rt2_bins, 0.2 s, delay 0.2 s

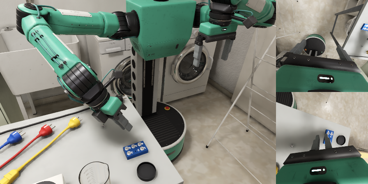R 598 -416 69, 18 51 -84, 85 34 39, 17. L 571 -91 227, 0 0 -100, 0 -100 0, 110. Camera 1022 -559 507, -75 33 -57, 40 92 0

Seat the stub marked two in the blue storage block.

0 118 123 127 114 118 166 215 128 128 128 128 128 128 0
